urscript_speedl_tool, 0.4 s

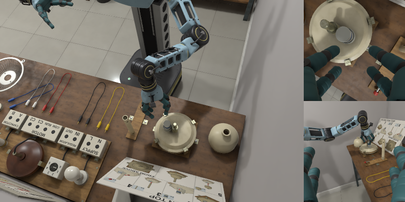R -468 694 803, 83 7 -56, -56 13 -82, 112, tips 19 -66 131, 19 66 131, -19 66 131, -19 -66 131. L -62 893 410, 17 93 -32, -98 12 -17, 41, tips 19 28 131, 19 -29 131, -19 -28 131, -19 28 131. Base. Camera 1852, -9 89 45, 100 10 0

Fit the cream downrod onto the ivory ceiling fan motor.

speedl(in_tool([0.000, 0.000, 0.000, 0.00, 0.00, 0.00]), a=5) # right
rq_move(0) # right
set_thumb([0.000, 0.000, 0.000]) # right
set_index([0.000, 0.000, 0.000]) # right
set_middle([0.000, 0.000, 0.000]) # right
set_ring([0.000, 0.000, 0.000]) # right
speedl(in_tool([-0.031, 0.046, -0.035, -0.04, 0.04, 1.32]), a=5) # left
rq_move(162) # left
set_thumb([0.000, 0.000, 0.000]) # left
set_index([0.000, 0.000, 0.000]) # left
set_middle([0.000, 0.000, 0.000]) # left
set_ring([0.000, 0.000, 0.000]) # left
set_base([0.000, 0.000, 0.000])
